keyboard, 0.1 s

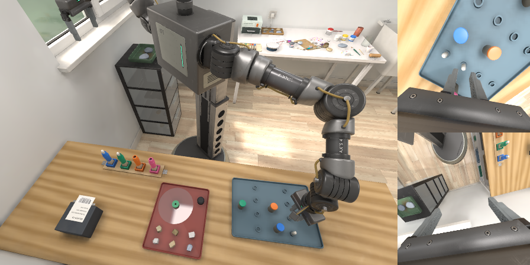R -466 294 784, -6 100 7, -23 5 -97, 110. L 382 774 196, 0 100 0, -27 0 96, 28. Base. Camera 1646, -1 78 63, 100 2 0

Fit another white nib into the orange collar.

L> f10
